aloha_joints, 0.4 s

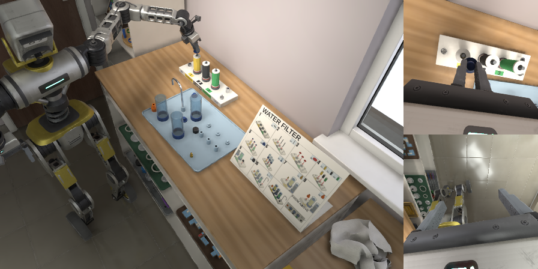R joints -12 112 32 132 -61 89 -129, 288 -283 299, 0 0 -100, 0 -100 0, 110. L joints 79 124 -85 88 -99 70 46, 145 738 204, 8 36 -93, 98 -21 0, 17. Torso joints 453. Base. Camera 1129 -305 1111, -45 50 -74, 74 67 0
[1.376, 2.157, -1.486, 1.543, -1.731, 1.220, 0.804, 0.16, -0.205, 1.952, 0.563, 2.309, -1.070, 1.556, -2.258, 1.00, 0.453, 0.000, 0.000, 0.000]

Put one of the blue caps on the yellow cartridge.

[1.390, 2.150, -1.551, 1.457, -1.711, 1.148, 0.710, 0.08, -0.206, 1.952, 0.562, 2.311, -1.072, 1.554, -2.257, 1.00, 0.454, 0.000, 0.000, 0.000]
